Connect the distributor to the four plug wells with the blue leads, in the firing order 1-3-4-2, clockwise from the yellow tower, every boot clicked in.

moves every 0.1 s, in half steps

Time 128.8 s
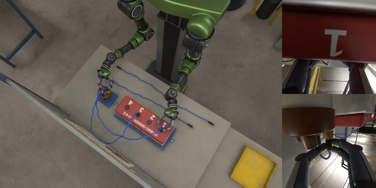C571 R420829375523498403597502523008t500487644i512513645m488512645e488836490 L511829304442498418582498442008t500516644i512490645m488491645e574835433

hold
L501498502500500500500
hold
hold
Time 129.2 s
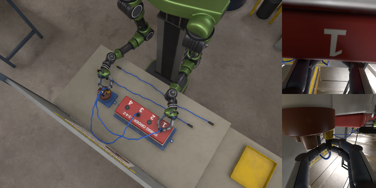C571 R420829375523498403597502523008t500487644i512513645m488512645e488836490 L511829304442498418582497442008t500516644i512489645m488491645e574835433

hold
Rt500520490i500486494m500484493 L500500503t500480490i500514493m500516492
Rt500505498i500496499m500496499 Lt500495499i500504499m500504499
R500500503t500499500i500501500m500501500 Lt500501500i500499500m500499500
R499498506t500498500i500502500m500502500 L502500506498500501500t500502500i500498500m500498500
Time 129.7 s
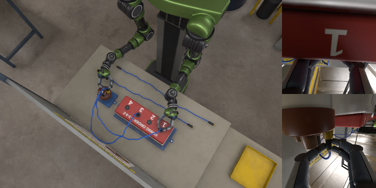C571 R420829375523498403597502523012t500485644i512514645m488514646e489836490 L511829304442498418582497442012t500518645i512488645m488490646e574835434

R498496511t500497500i500503500m500503500 L507498510t500503500i500497500m500497500
R497494520501500502500t500495500i500505500m500506500 L513496515497500500500t500504500i500493500m500493500
R494492529502498503500t500485501i500515501m500515501 L525488519497496495500t500515500i500484501m500482500
R493488535504498509500t500479501i500521501m500521500 L538482522497490490500t500521501i500478501m500475501
